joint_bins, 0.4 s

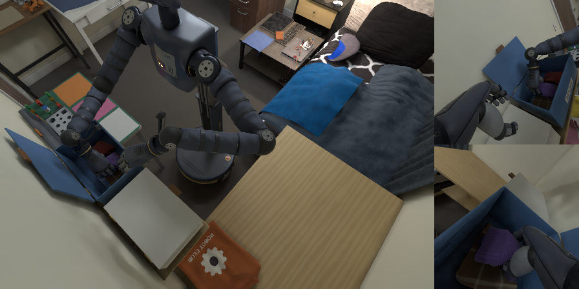R joints 55 4 -45 60 67 -79 -54, 593 36 311, 0 -2 -100, 0 100 -2, 19, tips 16 30 125, 21 64 126, 4 64 125, -13 59 122, -28 60 109. L joints 54 74 -39 124 81 -54 12, 500 234 539, 25 -18 -95, -77 56 -31, 50, tips 15 -14 124, 21 -79 126, 4 -79 125, -12 -80 121, -27 -82 109. Torso joints 940. Base. Camera 518 678 1310, -31 -31 -90, -67 75 -3

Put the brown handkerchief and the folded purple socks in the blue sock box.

128 128 128 128 128 128 128 72 128 124 128 128 133 129 128 132 128 128 136 128 128 137 128 128 128 128 128 128 128 128 133 128 128 128 128 128 128 128 128 128 128 128 128 128 128 128 128 128 128 128
